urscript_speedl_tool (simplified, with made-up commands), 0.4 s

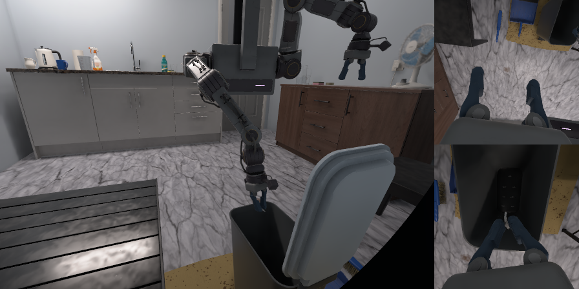R 154 409 563, 17 96 -22, -78 0 -63, 6. L 515 -18 787, 0 100 0, -98 0 -18, 72. Base. Camera 839, 0 32 95, 100 -1 0

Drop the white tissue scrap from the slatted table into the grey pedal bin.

right: speedl(in_tool([0.002, -0.025, 0.056, 0.00, 0.00, 0.00]), a=5)
right: rq_move(230)
left: speedl(in_tool([0.000, 0.000, 0.000, 0.00, 0.00, 0.00]), a=5)
left: rq_move(0)
set_base([0.000, 0.000, 0.000])
